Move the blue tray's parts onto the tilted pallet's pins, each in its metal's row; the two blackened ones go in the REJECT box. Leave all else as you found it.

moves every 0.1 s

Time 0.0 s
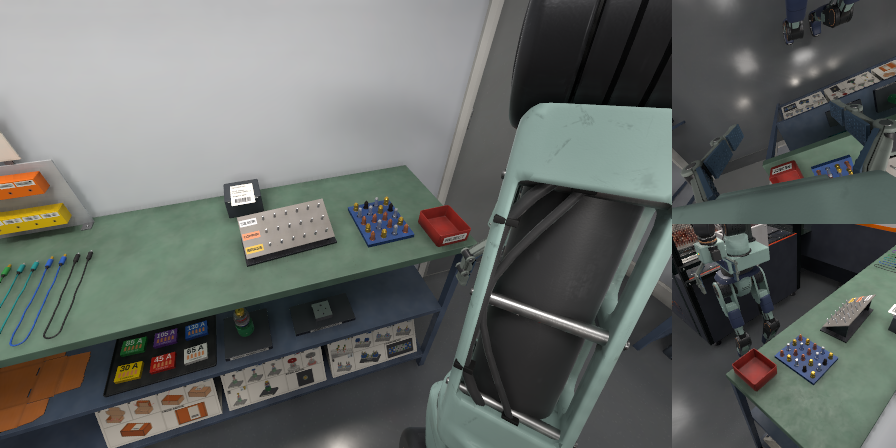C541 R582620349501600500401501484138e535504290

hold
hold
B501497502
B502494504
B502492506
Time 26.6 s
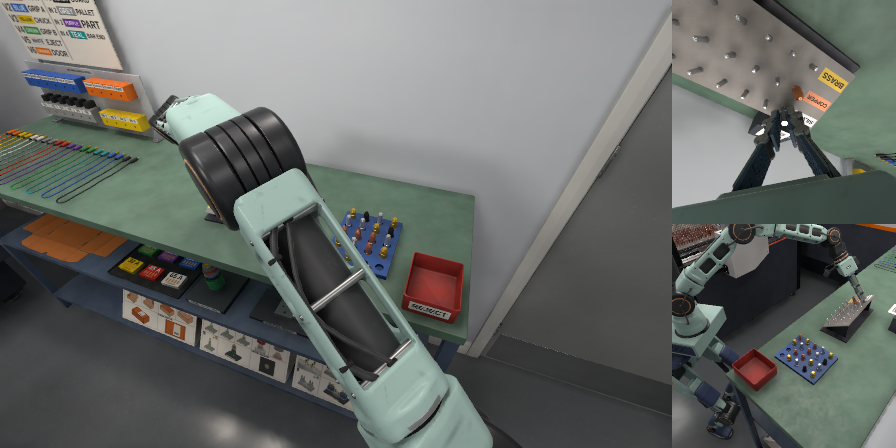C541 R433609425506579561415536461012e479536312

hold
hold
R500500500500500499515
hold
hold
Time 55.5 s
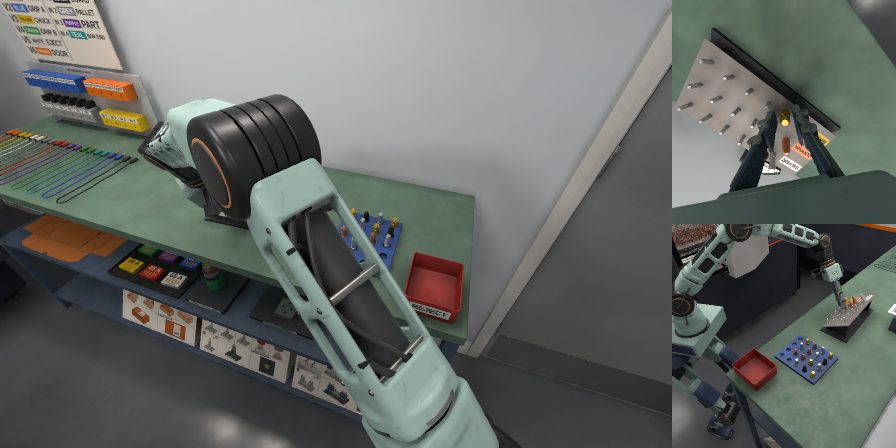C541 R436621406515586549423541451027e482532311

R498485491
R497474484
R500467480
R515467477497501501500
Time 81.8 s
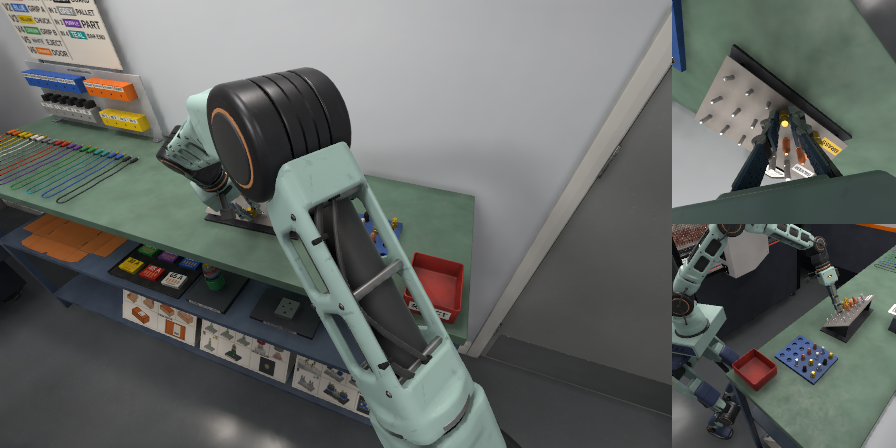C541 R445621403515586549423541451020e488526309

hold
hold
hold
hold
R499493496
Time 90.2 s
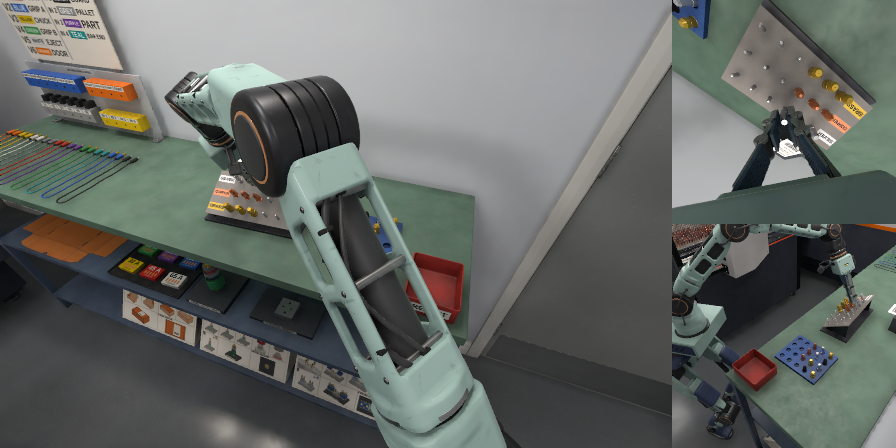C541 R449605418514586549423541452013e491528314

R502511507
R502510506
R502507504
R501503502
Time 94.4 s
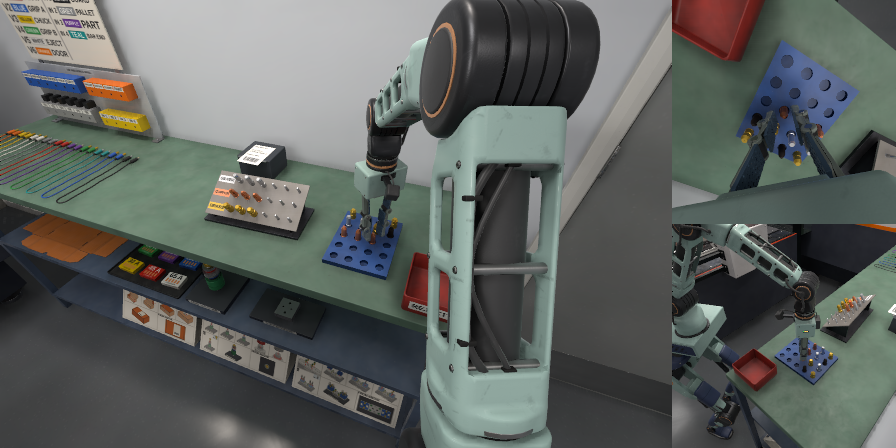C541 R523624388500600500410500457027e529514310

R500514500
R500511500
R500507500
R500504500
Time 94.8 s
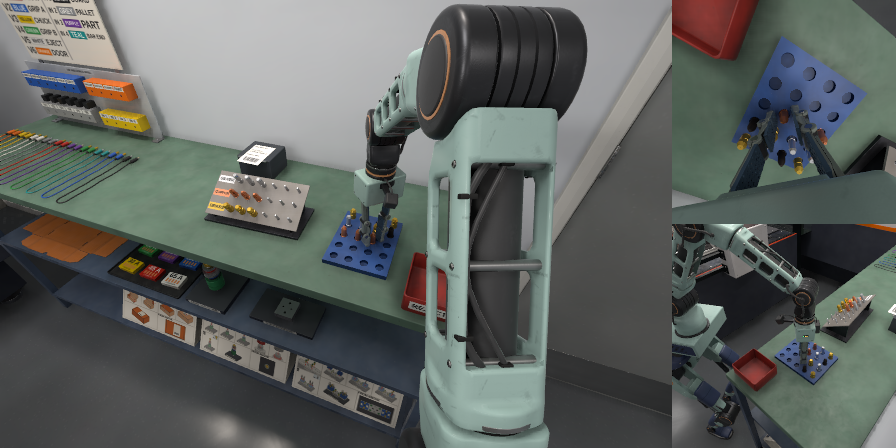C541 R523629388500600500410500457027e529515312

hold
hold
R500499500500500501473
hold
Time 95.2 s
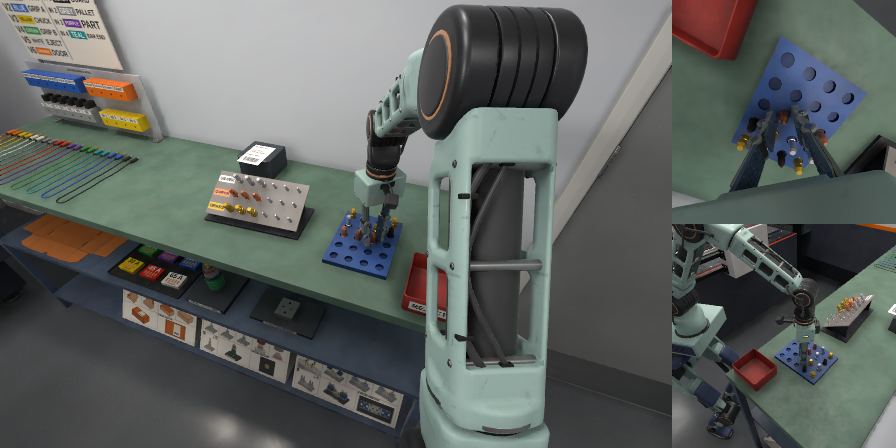C541 R523629388499600500410499457024e529515312

hold
R500500500
hold
hold
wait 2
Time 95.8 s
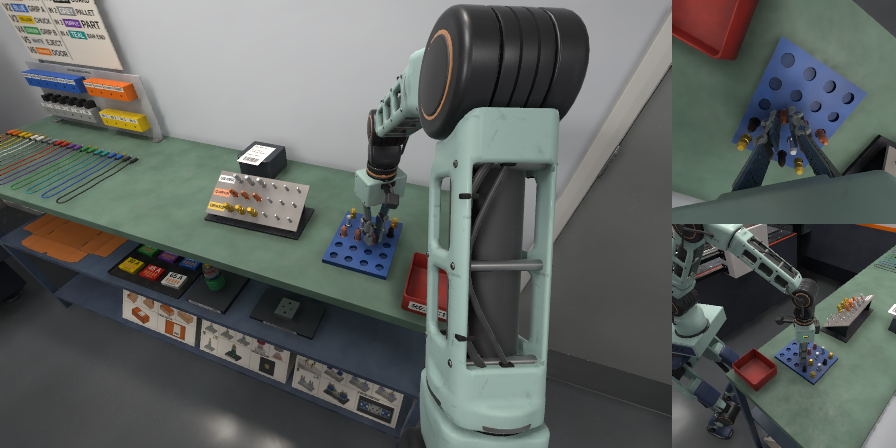C541 R524629388499600500410499457014e529515312

R500493500
R500483500
R500470500
R498459500
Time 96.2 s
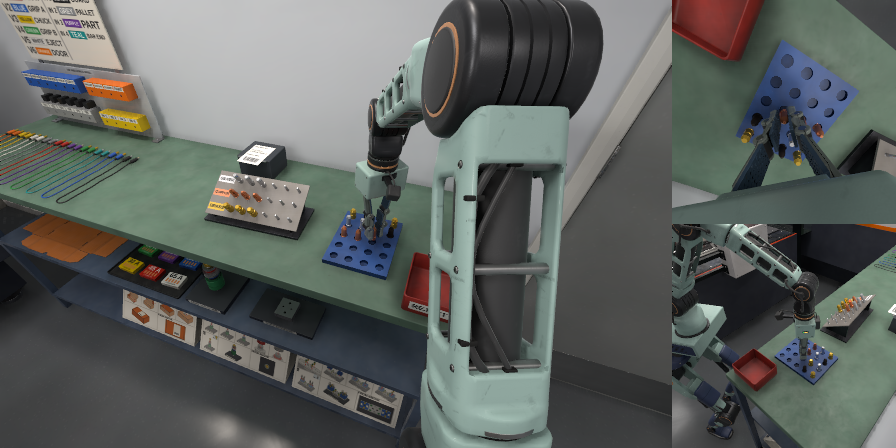C541 R524624388499600500410499457014e529513309

R489454502502498499500
R478455503504497497500
R465464505507495496500
R456473507510493495500
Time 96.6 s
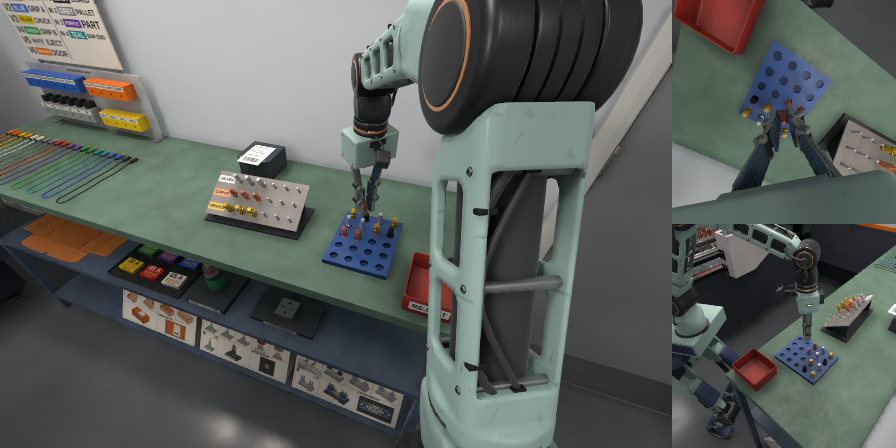C541 R515603390502600506412505453014e526509302

R450482508511493495500
R448489507511493495500
R447494508512493495500
R447496508512493495500
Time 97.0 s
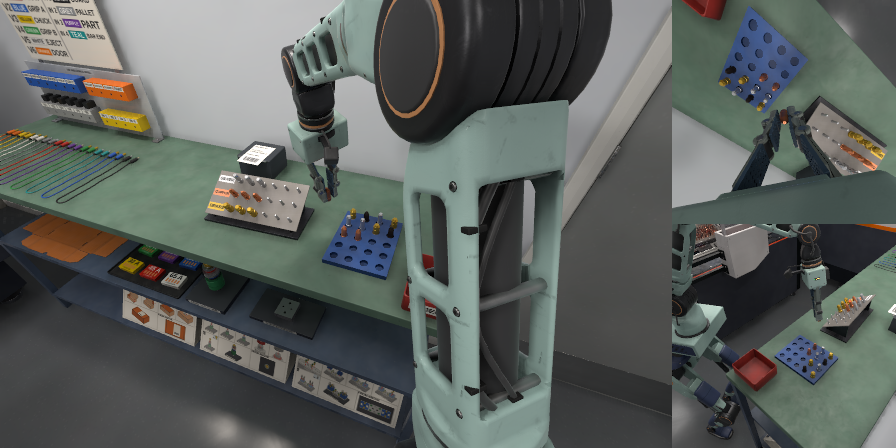C541 R492597393509597524418521446014e519508297

R446498509512493495500
R447500510511493495500
R447503511511492495500
R449506512511493495500
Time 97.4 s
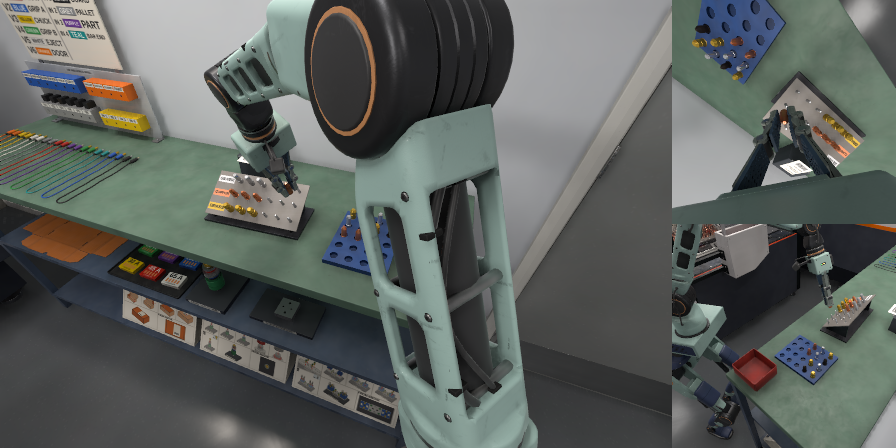C541 R469597397513591540427536442014e508511299

R456511514509495497500
R466515515505497498500
R482515513503498500500
R493513509
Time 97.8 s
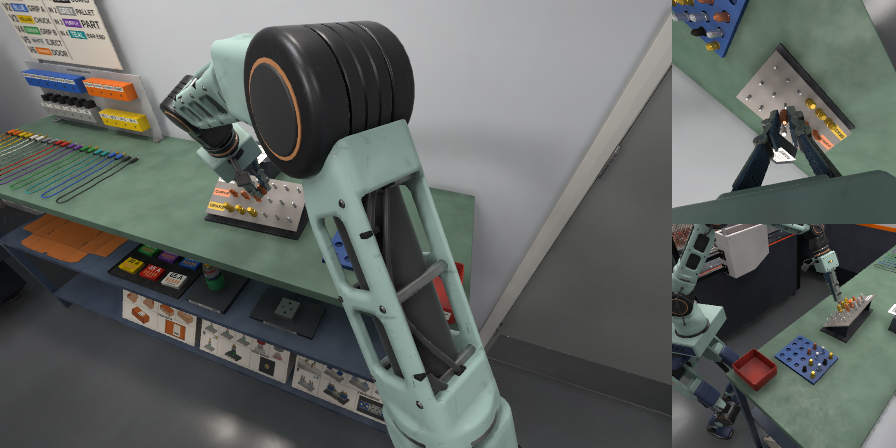C541 R454603403514586549431544442014e498517304

R500506504
R501502501
hold
R500500500
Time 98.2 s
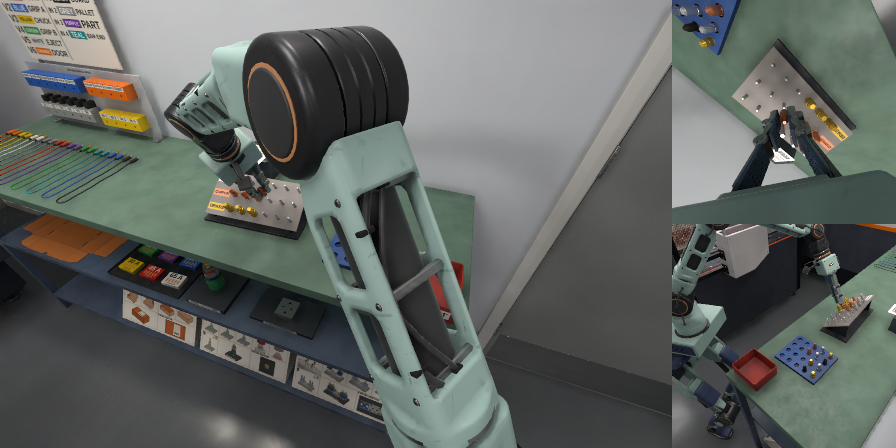C541 R454605404513586550431544442014e498518305

hold
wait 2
R501506503499500499500
R502511506
R502512507
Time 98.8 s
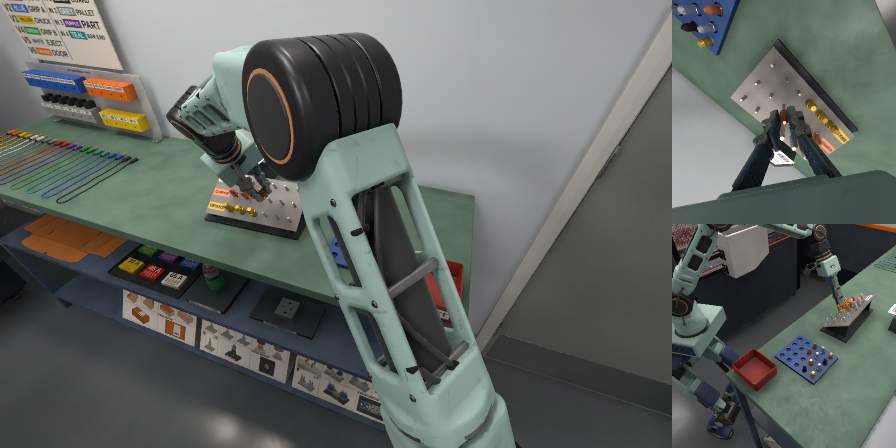C541 R454607405514586549431544442014e497519306

R502509506
R502508505
R502508505
R502509505
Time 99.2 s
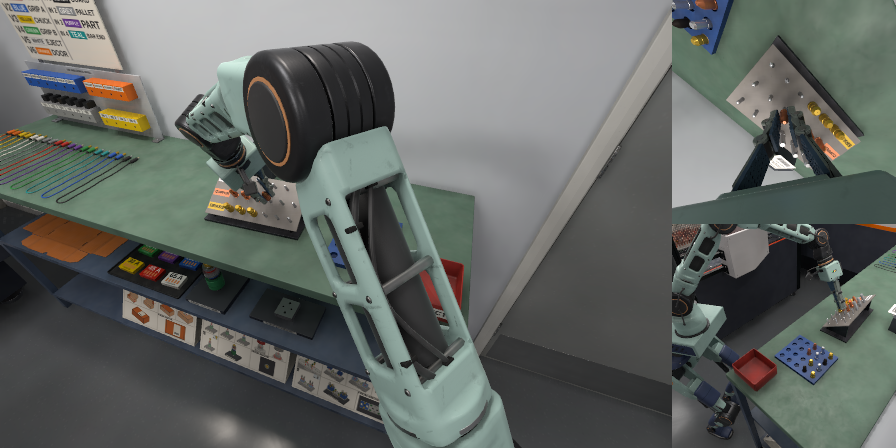C541 R455611407514586549431544442014e496521308

R502511506
R502510506
R501507504
R500503502
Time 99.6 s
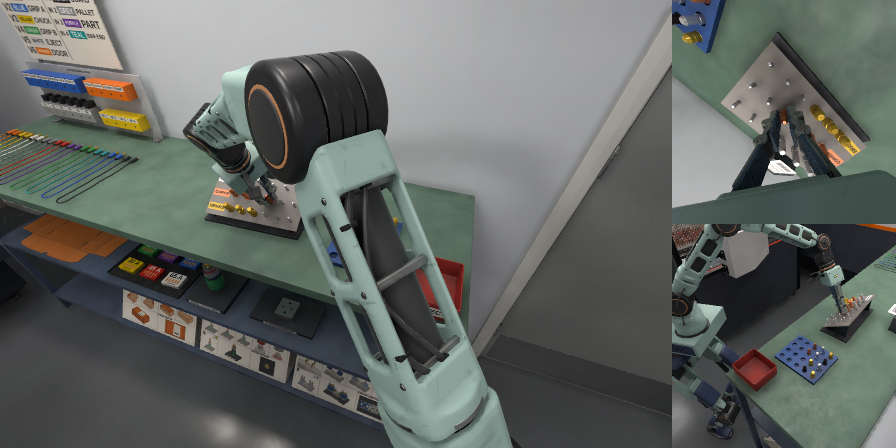C541 R455615410514586549431544442014e496523311

hold
R500500500
hold
R500500500500500500512
hold
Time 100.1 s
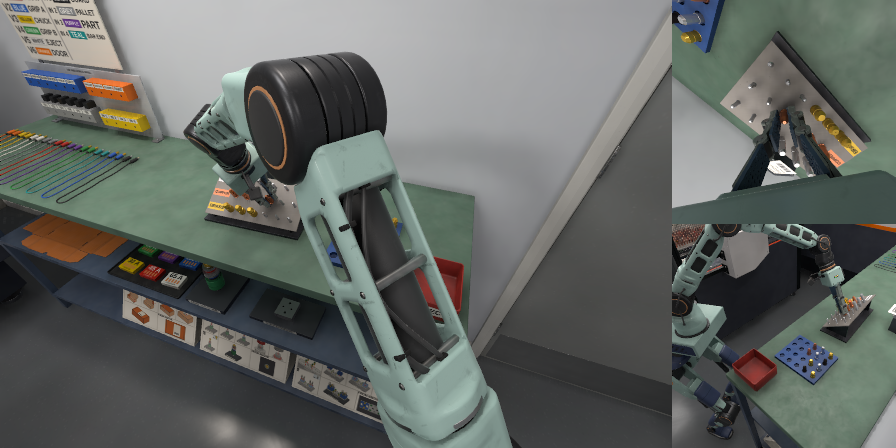C541 R455615410514586549431544442017e496523311

hold
hold
hold
hold
R499495496
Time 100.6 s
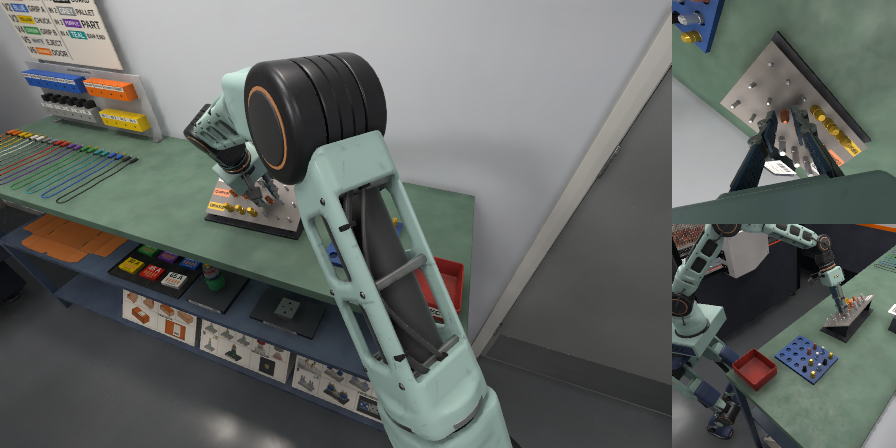C541 R455615410514586549431544442026e495523311

R498487492
R498476486
R503471482499500500500
R520476480496502502500
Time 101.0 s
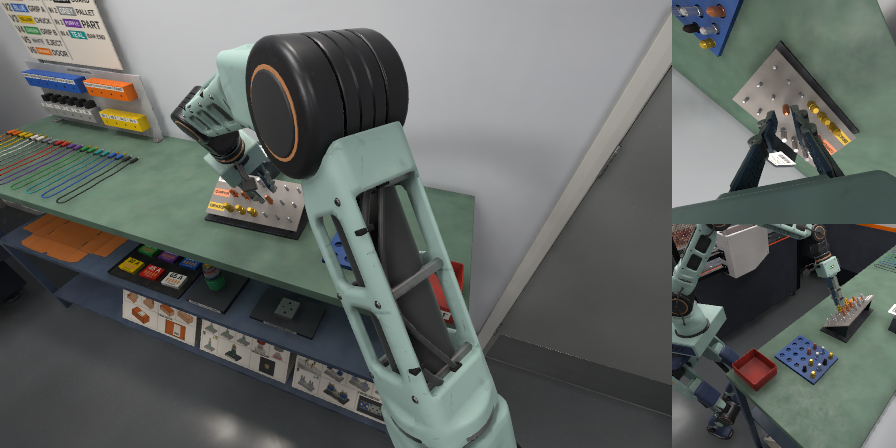C541 R456605403513587548431543441026e498518306

R538485482492505504500
R548493486489507505500
R550499489487508505500
R552503490487509506500
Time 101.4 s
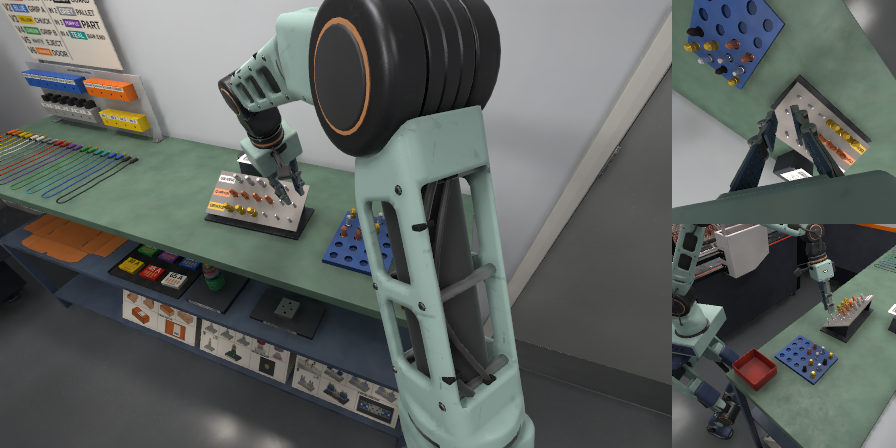C541 R476603397511594533423529444026e510512302

R552505491487509506500
R551507491487509506500
R549510492486508506500
R549513493487508506500
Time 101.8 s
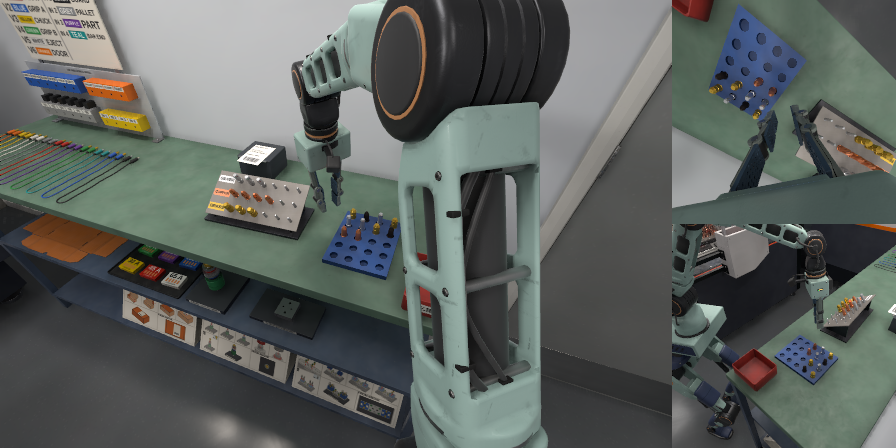C541 R499606394505599513414511450026e520511304

R547517493488508506500
R538522494490506504500
R527523496494504502500e514508513
R515520498
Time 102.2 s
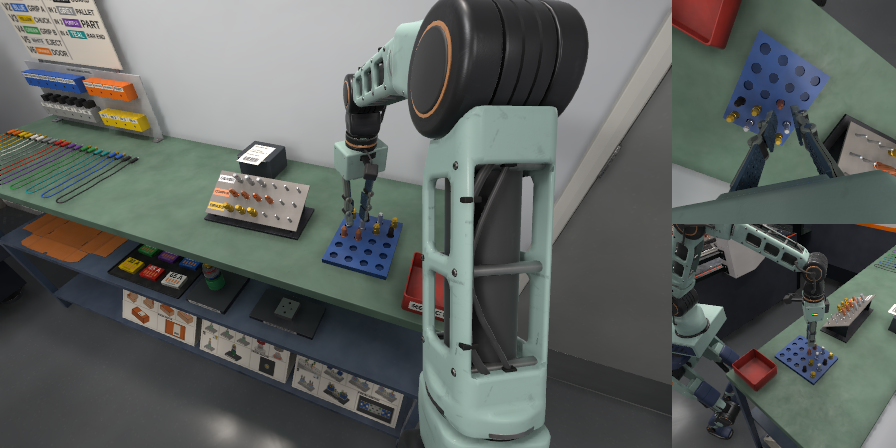C541 R513615391500600500410500457026e527514310

R507515498499501500500
R502508499
hold
hold
hold
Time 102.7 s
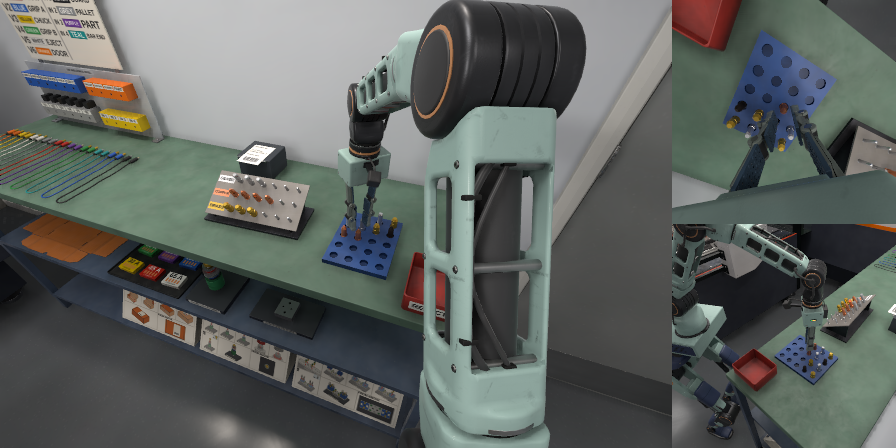C541 R514618391500600500410500457026e528515311

hold
R501504501
R502508502
R502514501
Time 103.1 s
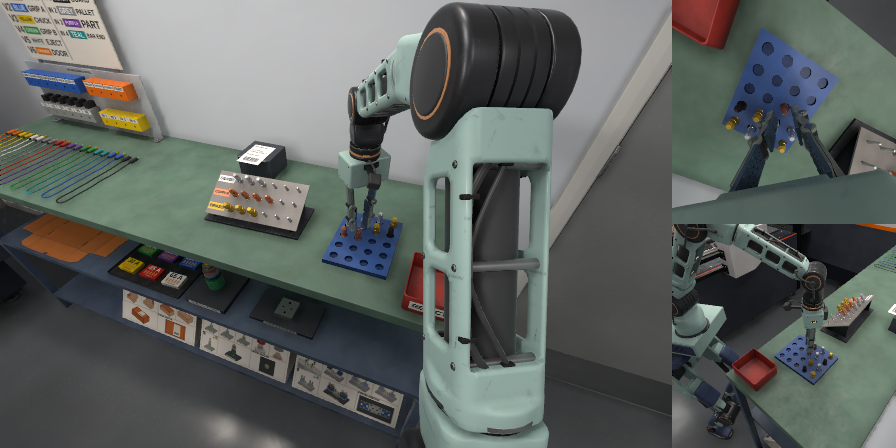C541 R515620392500600500410500457026e528515312

R500517500
R500517500
R500514500
R500510500
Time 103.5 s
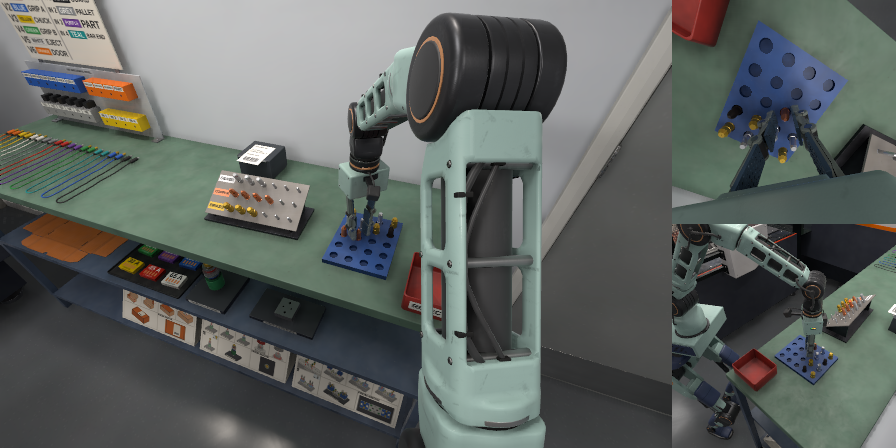C541 R515627392500600500410500457026e528517314

R500507500
R500504500
hold
hold
R500500500500500500473
